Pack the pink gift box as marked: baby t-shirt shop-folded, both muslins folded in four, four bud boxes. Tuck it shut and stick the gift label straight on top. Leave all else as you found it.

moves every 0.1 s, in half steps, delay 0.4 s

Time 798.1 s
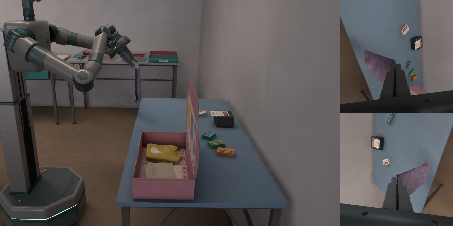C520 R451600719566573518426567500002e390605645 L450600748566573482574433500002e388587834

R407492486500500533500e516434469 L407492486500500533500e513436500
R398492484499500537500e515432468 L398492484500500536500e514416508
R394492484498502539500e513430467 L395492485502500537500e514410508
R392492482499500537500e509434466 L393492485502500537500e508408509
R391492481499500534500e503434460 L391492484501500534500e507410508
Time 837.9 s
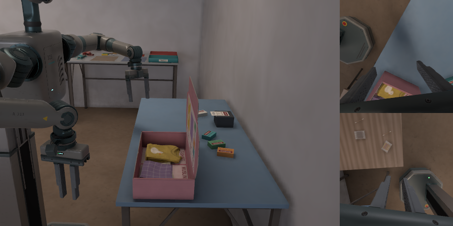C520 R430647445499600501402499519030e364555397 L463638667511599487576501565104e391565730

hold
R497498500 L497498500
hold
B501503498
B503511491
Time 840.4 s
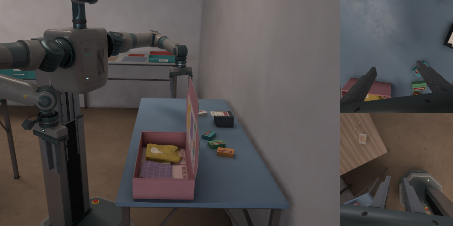C520 R405648486500600500416500554030e327550472 L524638688506598484594500535104e476563770

L518504496498500499500
L540510488496500499500
L562516482494502498500
L584524474492502497500
L597532466491502495500
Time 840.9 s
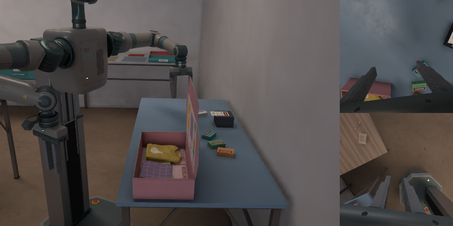C520 R406648486500600500416500554030e327550471 L525639688506598484594500535104e476563770

L600538459489500494500
L598544452489500494500
L593548445489500494500
L587554441489500494500
L577558433489500494500
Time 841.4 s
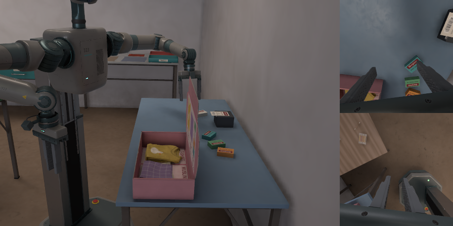C520 R406648486500600500416500554030e327550471 L540643683507598479594501534104e483568765

L569562427491500495500e559546434
L560562420492500494500e555548432
L552562414494500495500e552548429
L543564409494500495500
L534564407492502497500
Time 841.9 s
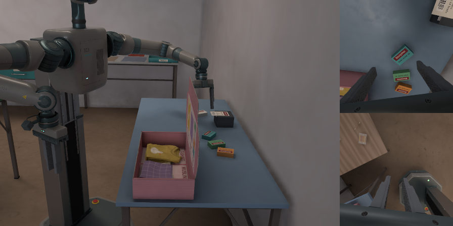C520 R405648486500600500416500554030e327550471 L559654671509595471594501534104e495578755

L526560414
L517552422495500496500
L511540440
L506526459497500498500
L502514478
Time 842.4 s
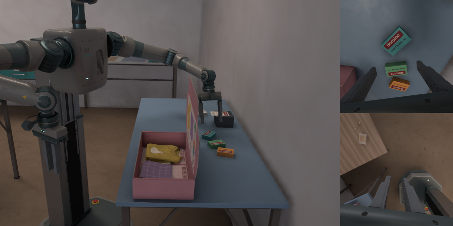C520 R405649486500600500416500554030e327550472 L569668653511594467594501533104e506588740

hold
hold
L499498502
hold
hold
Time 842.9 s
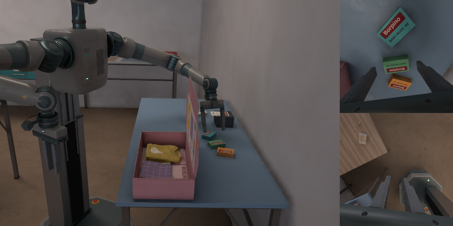C520 R405649485500600500416500554030e327550472 L571675642512593465594501533104e510595731

L501500498
L502506494
L503514487
L505522481
L508532476500498500500
L508538473500498500497
L508544476
L507546478
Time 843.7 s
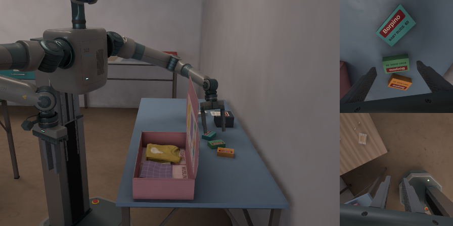C520 R405648486500600500416500554030e327550472 L572676641512593464594500533104e511596730

L506546482
L505540486
L502530491
L501520496
L500512497
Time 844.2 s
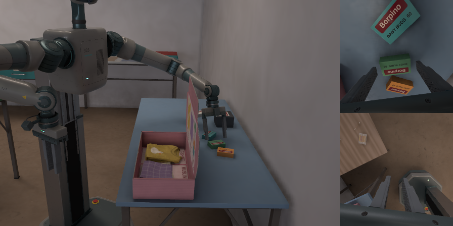C520 R405649485500600500416500554030e327550472 L574684636512593465594501534101e512601723

hold
L499500502
hold
hold
hold
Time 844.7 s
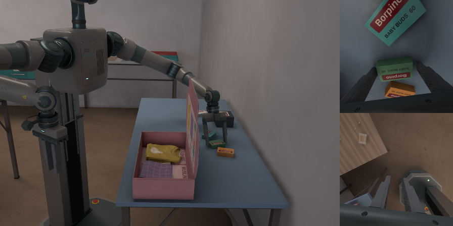C520 R405649486500600500416500554030e327550472 L574691634512593465594501534101e512604720

L499498502500500500497
L499498502500500500496
L499498502500500500497
hold
L499498502500500500497
hold
L499498502500500500497
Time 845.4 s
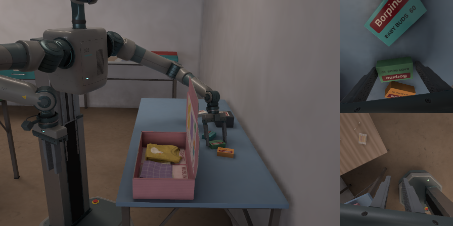C520 R405649485500600500416500554030e327550472 L574691634512593465594500534097e512604719

hold
L499498502498500499497
hold
L499498502500500500497
hold
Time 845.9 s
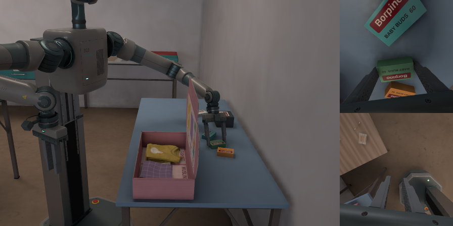C520 R405649486500600500416500554030e327550472 L574691634512593465594501534089e512604719

hold
L499498502500500500497
hold
hold
hold
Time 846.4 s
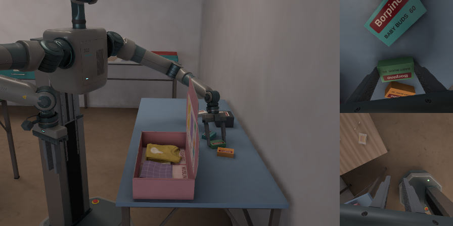C520 R405649486500600500416500554030e327550472 L574691634512593465594500534084e512604719

hold
Le507486498
Le515470497
Le522456494
Le523452493
Le525448491
Le524450488
L499498502e524450486
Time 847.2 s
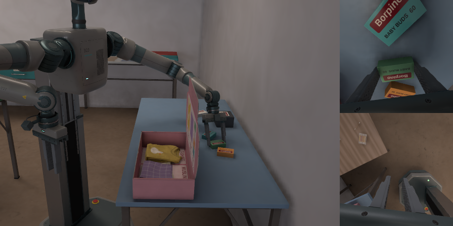C520 R405648486500600500416500554030e327550472 L574691634512593465594501534084e513602719

Le523450483
Le523450480
Le523450477
Le521452476
Le522452472
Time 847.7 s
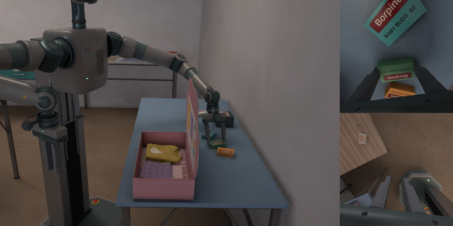C520 R405649486500600500416500554030e327550472 L574691634512593465594500534084e518592718

Le522452469
Le520452468
Le520456465
hold
hold
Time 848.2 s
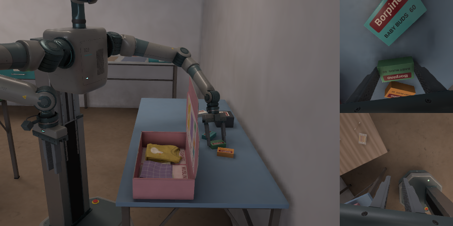C520 R405649485500600500416500554030e327550472 L574691634512593464594501534084e522582714

hold
hold
L499488502
L500474503
L501450508e494482524
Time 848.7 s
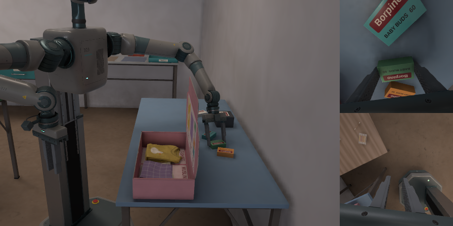C520 R405649485500600500416500554030e327550472 L574691634512593465594501534084e526574709

L499430517e488474541
L492416537e481462561
L487410559e472452575
L478418581503496502500e461460589
L470430598508492503500e456468590
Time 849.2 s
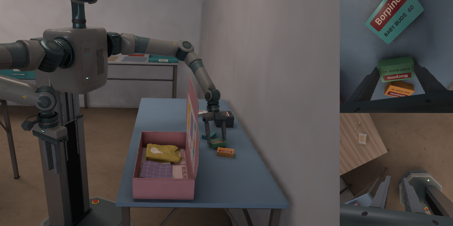C520 R405649485500600500416500554030e327550472 L575688634512593465594500534084e525572711

Re505502496 L462446607509490505500e452476592
L460454611509490505500
L451464612511490506500
L443468610512488507500
L430470600514488505500e436498582
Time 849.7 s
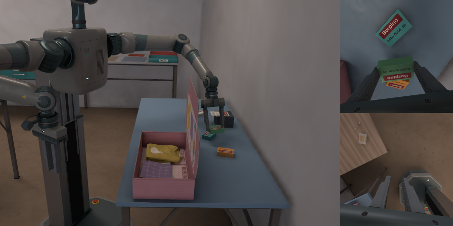C520 R405649486500600501416500554030e327550472 L572671646512593466593500536084e519564726

L417474587515486507500
L403478564515482509500
L393480541519476512500
L383484521519472515500
L377486508519470515500
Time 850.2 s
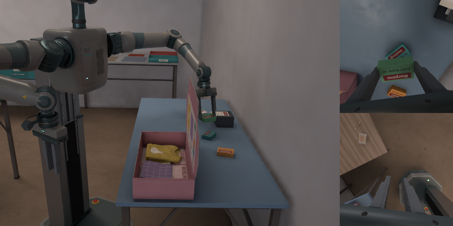C520 R405649486500600501416500554030e327550472 L562663668512596475590500543084e507560745

L374490503521470516500e499494502
L374490496519470515500e509492492
L380494485517470513500e522494479
L385496472513468510500e530498468
L393498452508468509500
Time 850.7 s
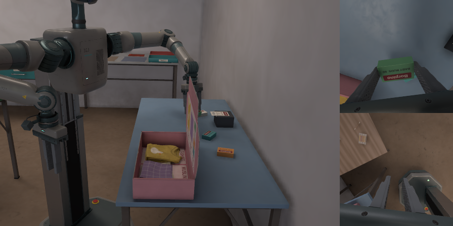C520 R405648486500600500416500554030e327551472 L540660677507599488582501558084e498560754

L399498434505470506500
L408498419504472505500
L417498408502472504500
L432498399500472503500e577510388
L445500392499470502500e577512375
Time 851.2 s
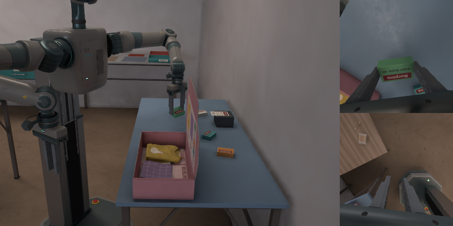C520 R405649486500600500416500554030e327551472 L516659673501600500567500574084e502559751

L460500385497472498500e572514368
L471500387496476495500e563514369
L482498418496484495500
L490498457
L495498486
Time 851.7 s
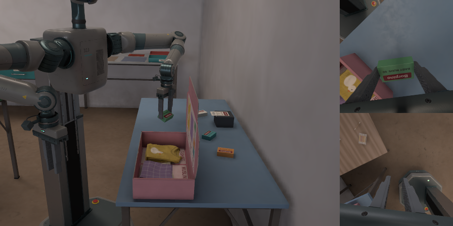C520 R405648485500600500416500554030e327550472 L500659654498600502550499586084e517561731

hold
hold
hold
Le502488494
Le505468484
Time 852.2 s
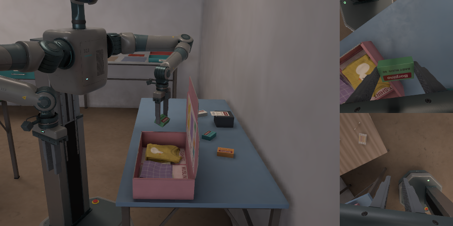C520 R405649485500600501416500554030e327551472 L496659638501600501540499592084e525563713

Le509442472
Le509432462
Le509424456
Le507426452
Le505424448
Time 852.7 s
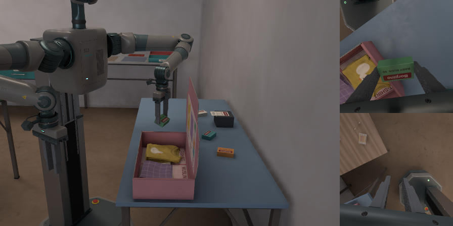C520 R405649485500600501416500554030e327550472 L496659638501600500540499592084e526561712

Le503426447
Le502442458
hold
hold
hold
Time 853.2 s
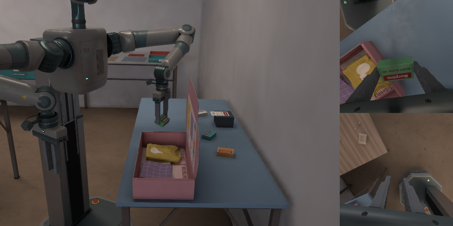C520 R405649485500600500416500554030e327550472 L496659638501600500540500591084e527547703

L500498503
hold
hold
L494498462498492496500e510536477
L489500423497486490500e521572450
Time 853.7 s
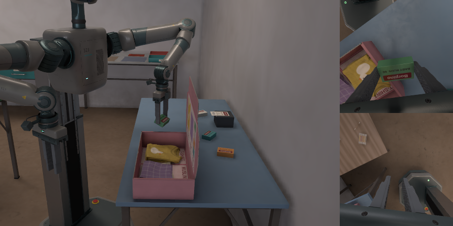C520 R405649485500600501416500554030e327550472 L496659638501600500540500592084e527540698

L485500392496480489500e524600427
L486500381494478488500e519584401
L485498379494478488500
L485498379493478487500
L483498378494480485500
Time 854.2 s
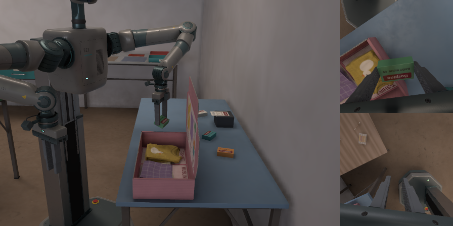C520 R405648486500600500416500554030e327550472 L496659631504600500536499593084e529544695

L485498379495480486500e491516361
L490498379495484486500e485510367
L495500380497486488500e476508370
L503500378497490488500e474512384
L510500379497490488500e471510391
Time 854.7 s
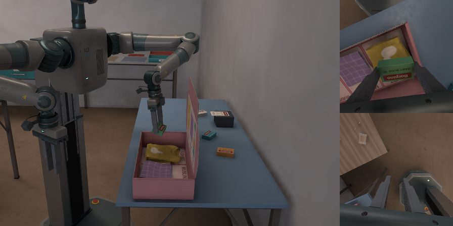C520 R405649485500600500416500554030e327550472 L493659606513599498521499598084e532556671

L519500381497492488500e467508399
L527504384497492488500e465512405
L534506385496492489500e465512415
L538504385496492489500e462512415
L543504386497492488500
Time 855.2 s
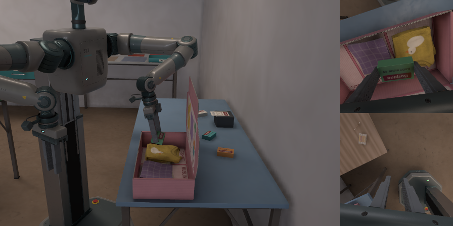C520 R405649485500600500416500554030e327551472 L494659580522598499512499599084e527558645

L546504389499492489500
L552506391499492489500
L555506393499492489500
L553506402496492489500
L549504414497494490500e452520438
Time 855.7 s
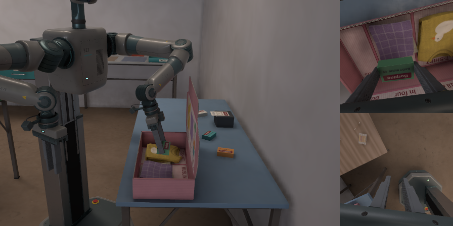C520 R405649485500600500416500554030e327550472 L501661556529596499505499600084e520560626

L539502437496496492500
L527500458498498493500
L514500478
hold
hold
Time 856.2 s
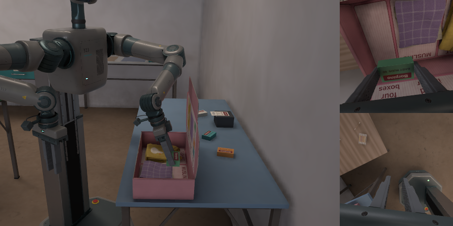C520 R405649485500600500416500554030e327550472 L512662535535594501499499600084e510566611

L500498503
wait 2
L500502503497500500500
L499508502496500499500
L499520502493500499500
L500530500490500500500
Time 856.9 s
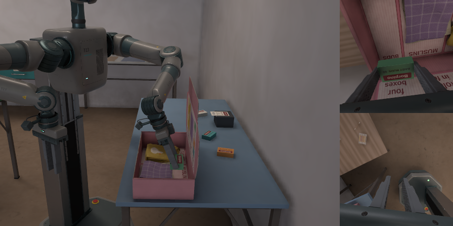C520 R405649485500600501416500554030e327550471 L514663530538593501499500600084e507567607

L503540500487500500500
L507546498484500501500
L508550499484500501500
L511552499486500499500e503536510
L512552497490500500500
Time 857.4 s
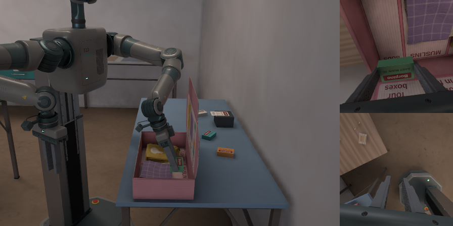C520 R405649485500600501416500554030e327550471 L515666530538593497499504600084e508569608

L518550493
L521548493
L522546492
L521542493498500499500
L516538495
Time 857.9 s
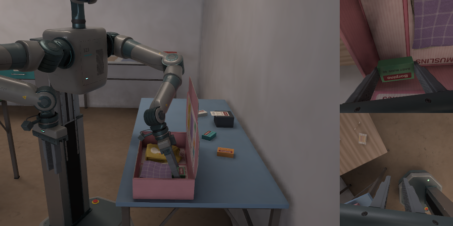C520 R405649485500600501416500554030e327550472 L517677529538592488499513599084e509576611

L511530499
L506520499
hold
L500502503
hold
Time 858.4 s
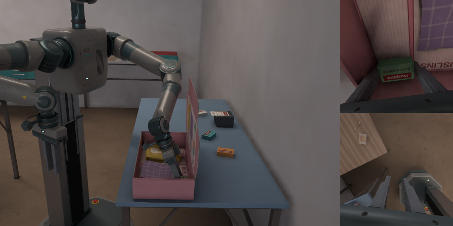C520 R405649485500600500416500554030e327550472 L521687527538592488498514599084e506584610

hold
hold
L499500502
L500500500
L500500497
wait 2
L498500499
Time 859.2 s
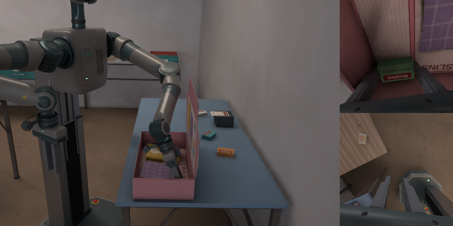C520 R405649485500600501416500554030e327550472 L522689527538592488498514599084e505586610

hold
hold
L497500500497500500508
hold
hold
L500498503500500500500
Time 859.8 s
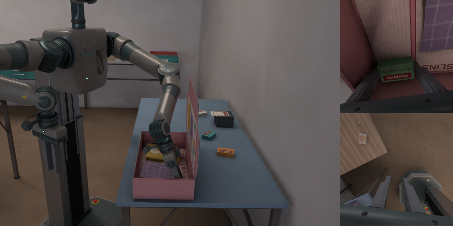C520 R405649485500600500416500554030e327550471 L522689527538592488498513599084e505587610

hold
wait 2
L496492502
L495484504e501486496
L488470506
L481456511
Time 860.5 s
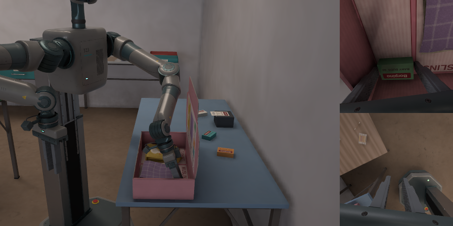C520 R405649485500600501416500554030e327550472 L522689526538592488498514599092e505587610

L475444513
L473434515
L471428518e517448508
L471426518e515444507
L468426521504500501500e510444503
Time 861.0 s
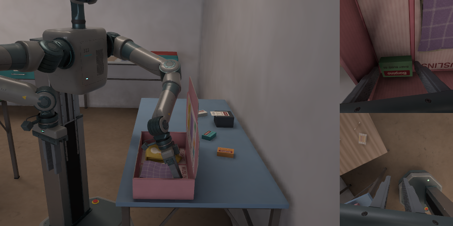C520 R405649485500600501416500554030e327550472 L520684527538592488499514599092e506584610

L470430522508500503503e507450501
L472434524511500506500
L476442522511500506500
L479456517
L485468513505500504500
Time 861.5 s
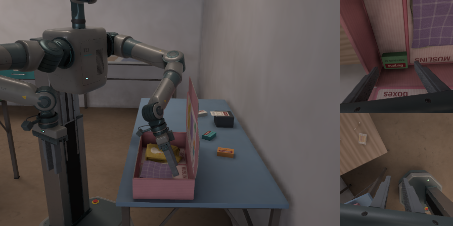C520 R405649485500600501416500554030e327550472 L514670530538592488499513599092e510573612

hold
hold
hold
hold
Le493486489
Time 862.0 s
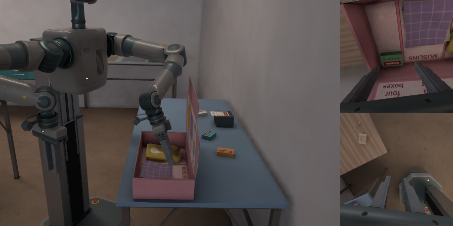C520 R405649485500600501416500554030e327550472 L510661533535594493498508600095e511565613

Le489468481
Le481448475
Le478446473
Le480454477
hold
L499496504500500500500
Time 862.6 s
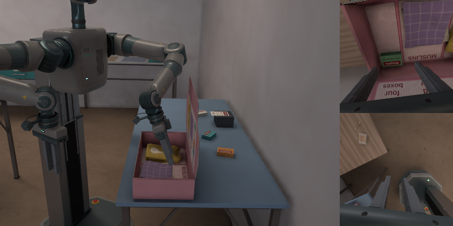C520 R405649485500600500416500554030e327550472 L510660534534594494498507600095e511562612

hold
hold
hold
L494498511e505508506
L489496524500500503500e513510515
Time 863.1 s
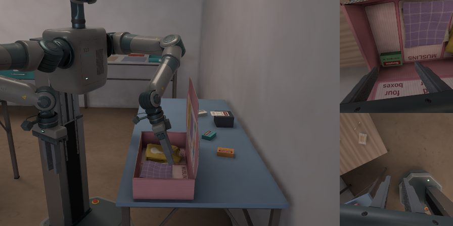C520 R405649485500600501416500554030e327550471 L510660534534594494498507600095e508554609

L479494547502498504500e522502530
L472490569502498507503
L460490591503498510500
L455488607503496510500
L455488617504496511500e536476561
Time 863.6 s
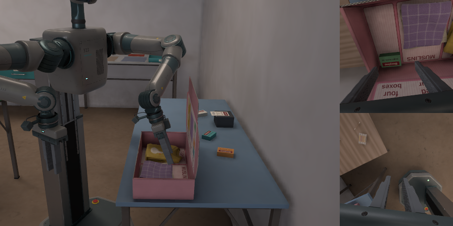C520 R405649485500600501416500554030e327550472 L509660535534594494498507600095e509554610

L457488621504496511503e537476567
L460490623505496514500e536478571
L462490625505496514500
L468492627505496514500
L472492628505496514503
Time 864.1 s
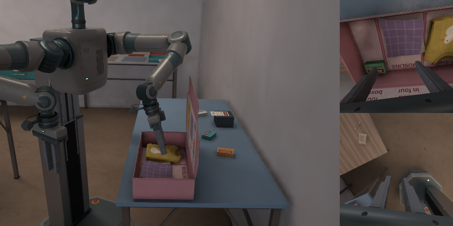C520 R405649485500600501416500554030e327551472 L501658555528596496496505600101e516551621

L479496628505496514500e533490591
L486496629505496514500
L495498628503494512500
L498498627503490512500
L502500628501488511500e523500627
